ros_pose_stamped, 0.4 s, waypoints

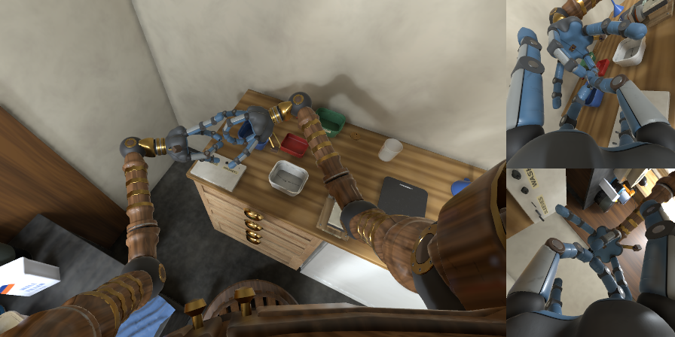R 668 -44 204, -2 93 -38, -1 38 93, 1, tips 0 -10 162, 116 0 177, 0 11 162, -116 0 177. L 668 -14 195, 2 -99 -17, -100 -2 0, 6, tips 0 13 178, 122 0 175, 1 -13 178, -119 0 176. Base. Head -13 58. Camera 104 -16 910, 51 -11 -85, -22 -98 0
right_pose: {position: {x: 0.6680, y: -0.0437, z: 0.2040}, orientation: {x: 0.007, y: -0.829, z: -0.559, w: 0.005}}
right_gripper: {position: 0.0009}
right_thumb: {thumb_x: 0.0000, thumb_y: -0.0099, thumb_z: 0.1625}
right_index: {index_x: 0.1157, index_y: 0.0000, index_z: 0.1770}
right_middle: {middle_x: -0.0002, middle_y: 0.0106, middle_z: 0.1622}
right_ring: {ring_x: -0.1156, ring_y: 0.0000, ring_z: 0.1772}
left_pose: {position: {x: 0.6681, y: -0.0138, z: 0.1952}, orientation: {x: 0.547, y: -0.534, z: 0.462, w: 0.450}}
left_gripper: {position: 0.0062}
left_thumb: {thumb_x: 0.0000, thumb_y: 0.0128, thumb_z: 0.1783}
left_index: {index_x: 0.1220, index_y: 0.0000, index_z: 0.1753}
left_middle: {middle_x: 0.0007, middle_y: -0.0130, middle_z: 0.1781}
left_ring: {ring_x: -0.1195, ring_y: 0.0000, ring_z: 0.1759}
base: {forward: 0.0000, left: 0.0000, turn_left: 0.000}
head: {pan: -0.222, tilt: 1.020}

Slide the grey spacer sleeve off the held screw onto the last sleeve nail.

right_pose: {position: {x: 0.6707, y: -0.0768, z: 0.2154}, orientation: {x: -0.021, y: -0.835, z: -0.549, w: 0.005}}
right_gripper: {position: 0.0000}
right_thumb: {thumb_x: 0.0000, thumb_y: -0.0055, thumb_z: 0.1590}
right_index: {index_x: 0.1159, index_y: 0.0000, index_z: 0.1770}
right_middle: {middle_x: -0.0002, middle_y: 0.0040, middle_z: 0.1577}
right_ring: {ring_x: -0.1160, ring_y: 0.0000, ring_z: 0.1767}
left_pose: {position: {x: 0.6769, y: 0.0060, z: 0.1953}, orientation: {x: 0.553, y: -0.527, z: 0.467, w: 0.445}}
left_gripper: {position: 0.0000}
left_thumb: {thumb_x: 0.0000, thumb_y: -0.0002, thumb_z: 0.1706}
left_index: {index_x: 0.1275, index_y: 0.0000, index_z: 0.1717}
left_middle: {middle_x: -0.0004, middle_y: 0.0052, middle_z: 0.1669}
left_ring: {ring_x: -0.1197, ring_y: 0.0000, ring_z: 0.1759}
head: {pan: -0.221, tilt: 1.020}
